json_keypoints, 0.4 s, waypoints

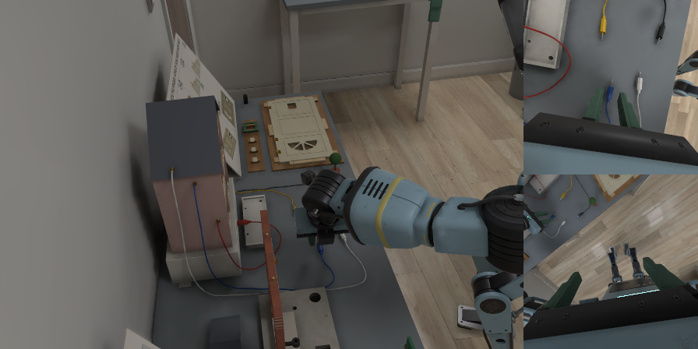R 359 67 447, 0 0 -100, 0 -100 0, 110. L 537 373 41, 11 -35 -93, -95 -33 1, 27. Camera 412 1080 793, 26 -74 -62, -96 -27 -8
{"right": {"points": [359.1, 67.2, 566.8, 359.2, 132.2, 446.8, 359.2, 2.2, 446.8]}, "left": {"points": [523.7, 414.9, 152.7, 515.4, 365.1, 41.4, 559.4, 380.3, 41.1]}}

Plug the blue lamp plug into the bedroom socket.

{"right": {"points": [359.3, 67.2, 566.7, 359.5, 132.2, 446.7, 359.3, 2.2, 446.7]}, "left": {"points": [523.1, 416.6, 126.9, 515.1, 366.4, 15.7, 559.3, 381.2, 15.6]}}
